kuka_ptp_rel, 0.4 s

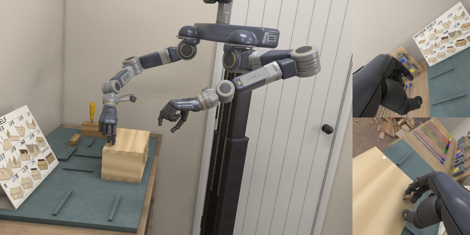R joints 30 66 -99 72 91 -41 -35, 526 -30 184, 0 1 -100, 35 94 0, 25, tips 15 30 124, 26 76 127, 6 64 126, -10 40 66, -22 39 59. L joints 98 95 -118 118 45 -2 36, 443 313 345, 39 -14 -91, -86 30 -42, 22, tips 15 -21 124, 15 -73 125, 7 -43 74, -10 -40 66, -21 -39 59. Torso joints 823. Base. Camera 1006 1330 678, -49 -84 -25, -87 48 10

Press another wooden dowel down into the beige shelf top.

R: PTP_REL {A1 3.66, A2 3.19, A3 -0.69, A4 2.31, A5 -0.32, A6 0.05, A7 5.32}
R: GRIP(19.2)
R: SET_index({index_x -2.0, index_y -8.6, index_z -1.8})
L: PTP_REL {A1 -0.21, A2 -0.17, A3 0.05, A4 -0.14, A5 -0.01, A6 -0.19, A7 -0.01}
L: GRIP(22.4)
